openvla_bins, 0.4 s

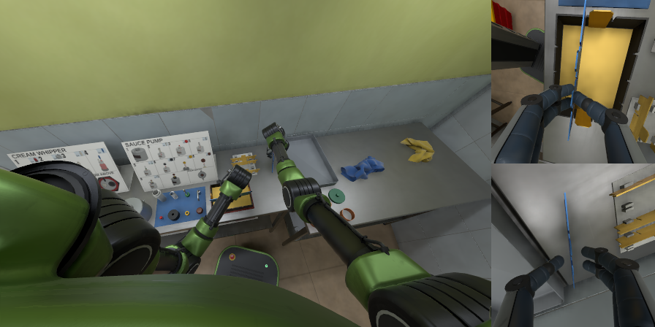R 172 -48 976, -10 39 92, -99 -16 -4, 26, tips 0 -22 145, 12 20 146, -12 21 146. L -52 149 822, -7 67 74, -19 -73 65, 0, tips 0 6 144, 12 -6 146, -12 -6 146. Base. Camera 880, 0 -54 -84

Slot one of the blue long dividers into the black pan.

128 128 128 128 128 128 52 128 128 128 128 128 128 128 128 128 128 133 135 127 127 129 0 128 128 128 128 128 128 128 128 128 128 128 128
